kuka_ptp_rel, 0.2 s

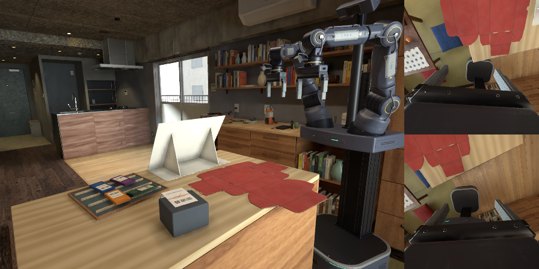R joints -20 16 2 92 -19 81 27, 423 -140 1172, 0 0 -100, 0 -100 0, 110. L joints -14 29 -1 70 -19 86 15, 521 186 1172, 0 0 -100, 0 -100 0, 110. Torso joints 579. Base. Camera 1306 892 1206, -38 -91 -19, -92 39 -2

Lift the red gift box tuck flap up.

R: PTP_REL {A1 -0.08, A2 0.08, A3 0.03, A4 -0.06, A5 -0.03, A6 0.04, A7 0.11}
L: PTP_REL {A1 0.10, A2 -0.01, A3 -0.01, A4 0.00, A5 0.03, A6 -0.03, A7 -0.11}
SET_base({forward -6.4, left 61.7, turn_left -5.23})
